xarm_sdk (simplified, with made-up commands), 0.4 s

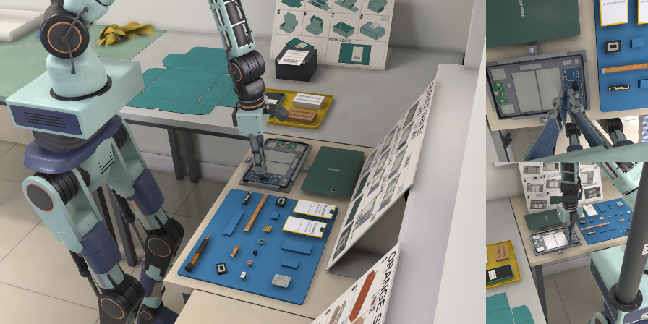R 437 123 814, 6 0 -100, 15 -99 0, 4. Base. Camera 889 -959 1642, -35 75 -57, 93 37 -8
arm.set_servo_cartesian([436.9, 122.8, 814.4, 179.7, -3.6, 8.4])
arm.set_gripper_position(22)
base.move(0.0, 0.0, 0.0)

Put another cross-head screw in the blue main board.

arm.set_servo_cartesian([431.4, 124.8, 820.2, 180.2, -11.0, 28.6])
arm.set_gripper_position(31)
